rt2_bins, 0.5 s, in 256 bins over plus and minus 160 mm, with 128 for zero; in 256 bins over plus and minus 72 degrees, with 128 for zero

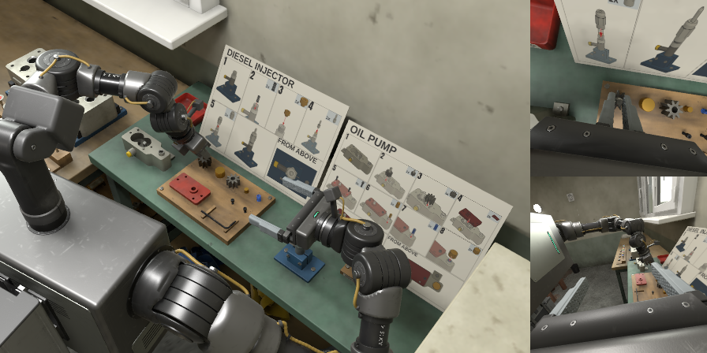R 381 -235 295, 11 99 -7, 99 -11 2, 110. L 612 108 68, 42 -12 -90, -27 -96 0, 14. Camera -276 -589 1191, 59 33 -74, 48 -88 -1

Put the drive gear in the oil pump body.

0 128 128 128 128 128 128 0 128 131 153 128 128 131 255
